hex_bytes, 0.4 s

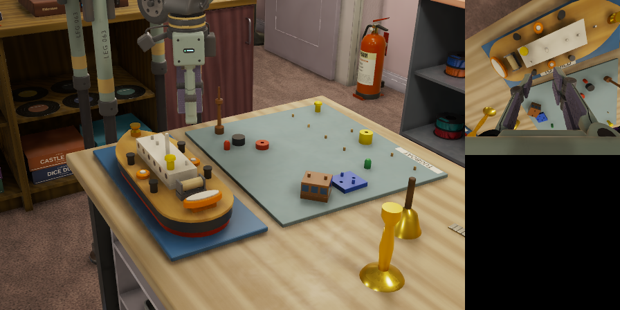R -76 405 972, 0 100 -1, -11 1 99, 38. Base. Camera 587, 0 46 89, 100 0 0

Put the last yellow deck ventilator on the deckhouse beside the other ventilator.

4DAB6C7D6800800800AE6800800800
